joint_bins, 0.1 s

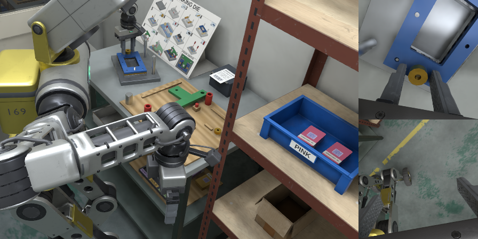R joints 25 121 -10 124 123 -88 25, 275 -375 317, 0 0 -100, 0 -100 0, 110. L joints 66 98 -92 74 100 -66 -89, 262 653 66, 0 0 -100, -90 -44 0, 36. Torso joints 387. Base. Camera 153 -895 985, 19 74 -65, 98 -16 10

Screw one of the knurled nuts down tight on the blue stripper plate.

128 128 128 128 128 128 128 255 126 129 129 128 130 130 167 82 128 128 128 128
